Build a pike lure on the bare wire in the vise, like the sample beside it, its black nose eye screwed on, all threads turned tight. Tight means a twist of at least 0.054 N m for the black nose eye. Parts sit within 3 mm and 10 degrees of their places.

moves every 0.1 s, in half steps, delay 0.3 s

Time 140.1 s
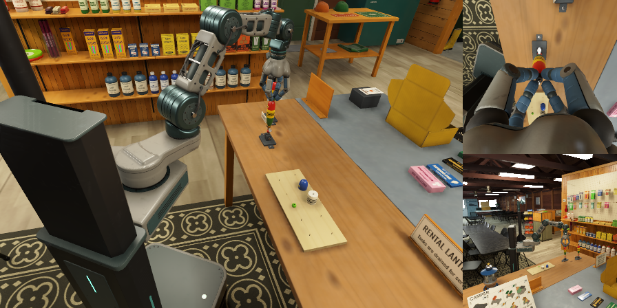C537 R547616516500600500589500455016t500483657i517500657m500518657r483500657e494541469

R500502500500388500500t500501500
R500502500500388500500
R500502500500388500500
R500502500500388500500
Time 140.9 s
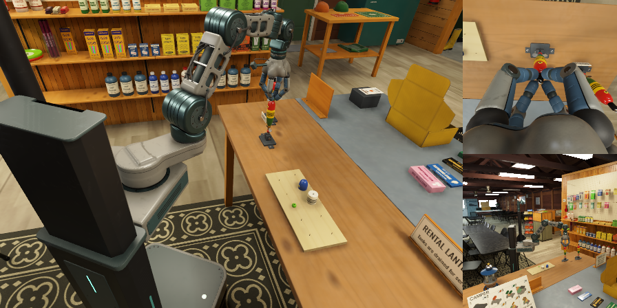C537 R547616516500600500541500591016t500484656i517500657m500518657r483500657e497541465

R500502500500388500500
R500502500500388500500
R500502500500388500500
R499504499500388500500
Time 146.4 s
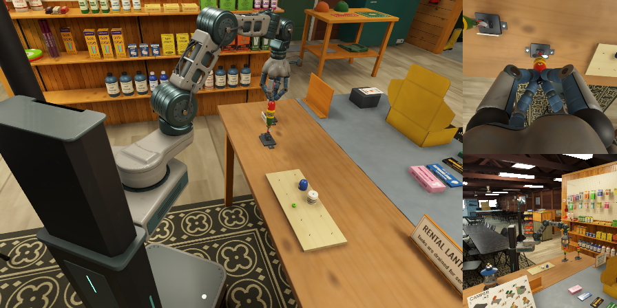C537 R547616516500600500456500410012t500486657i515500657m500517658r484500658e491542472

R500502500501388501500t500499500i501500500
R500502500501388501500m500501500
R500502500500388500500t500498501i501500500r499500500
R499502499500388500500
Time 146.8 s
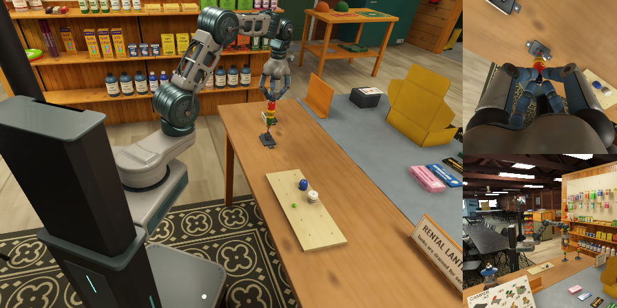C537 R547616516500600500520500402017t500483657i518500657m500518657r481500657e492541471

R497502500500388500500
R500502500500388500500
R500502500500388500500
R500502500501390501500
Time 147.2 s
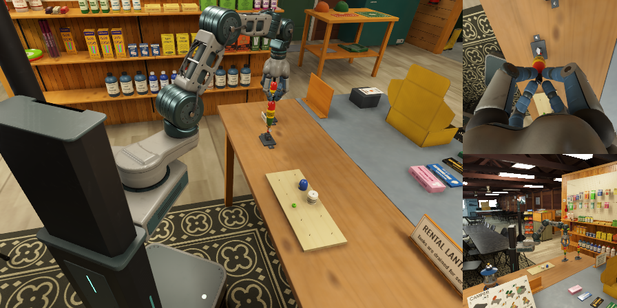C537 R547616516500600500579500439019t500481657i519500657m500519657r481500657e493541469

R500502500501390501500
R500502500500388500500
R500502500500388500500
R499502499500388500500e514502486
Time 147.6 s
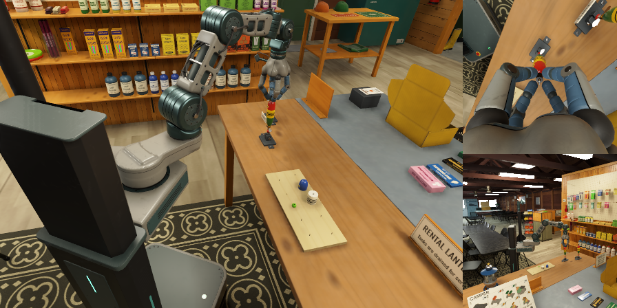C537 R547616516500600500597500524019t500481658i519500657m500519657r481500657e496541467

R500504500500388500500
R500502500500388500500
R499502501500388500500
R499502499500388500500
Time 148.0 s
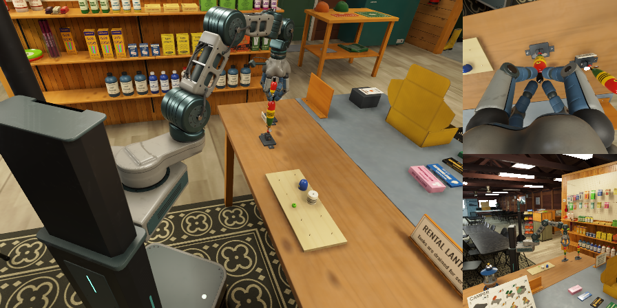C537 R547616516500600500558500581019t500481658i519500657m500519657r481500657e497541465

R501502499500388500500
R500502500500390500500
R500502500500390500500
R500502500500388500500
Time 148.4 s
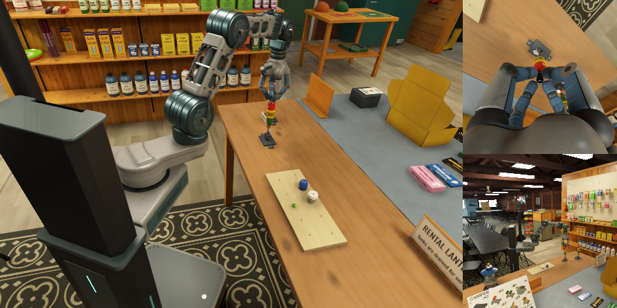C537 R547616516500600500471500596019t500481658i519500657m500519657r481500657e499542463

R500502500500388500500
R500502500500388500500
R499502499500396500500
R500502497500434500500
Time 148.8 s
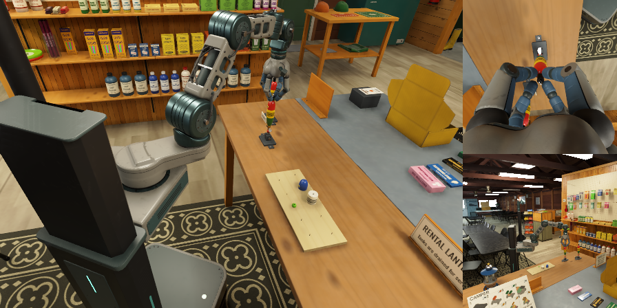C537 R547616516500600500411500546019t500481658i519500657m500519657r481500657e501543462

R500502500500474500500
hold
hold
hold
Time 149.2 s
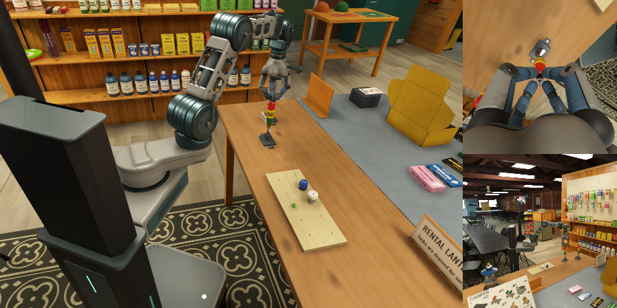C537 R547616516500600500401500489019t500481658i519500657m500519657r481500657e501543461

R500502500501502499500t500505500i495500500m500495500r505500500
R500502500501504499500
R499502499500510500500t500506500m500495500r505500500
R500504500500522500500t500506500i495500500m500500499r505500500
R500504500500556500500t500501499i498500500m500501499r500500499
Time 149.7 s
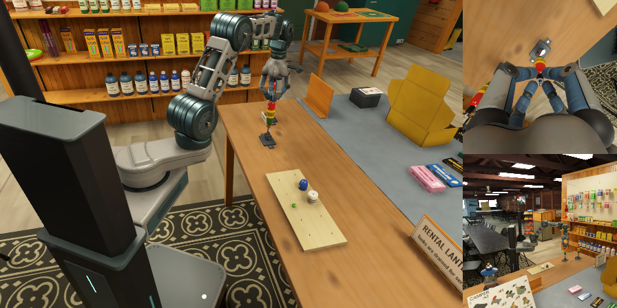C537 R547616516500600500401500488018t500482658i518500657m500518657r481500657e501543461

R500504500500590500500t500506497i491500496m500489495r510500495
R499504501501608501500t500511493i483500489m500479489r518500489
R499502501500612500500t500515491i477500485m500473485r525500485
R500502500500612500500m500475486r523500486
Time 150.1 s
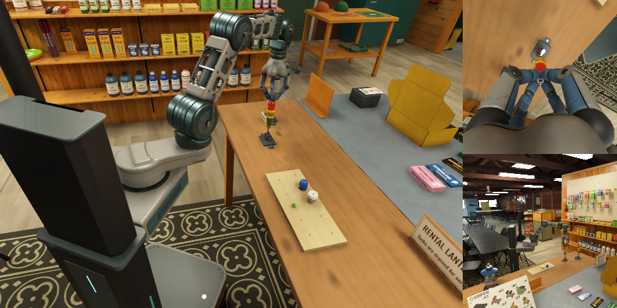C537 R547616516500600500400500508012t500487658i514500658m500518658r485500658e501543461

R501500501500612500500e497498503
R501500501500612500500m500476486
R501500501500612500500
R501500501500612500500
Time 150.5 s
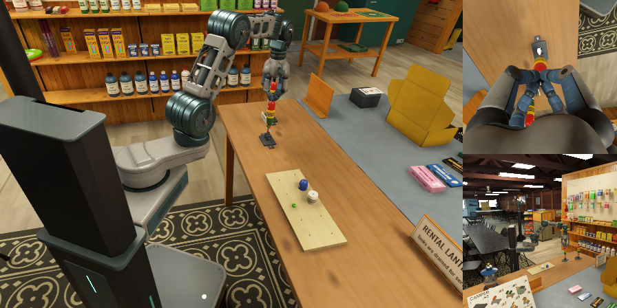C537 R547616516500600500444500583008t500488657i513500657m500515657r486500657e499542463

R503500503500612500500
R503500503500614500500
R503500503501614499500
R504500501500612497500
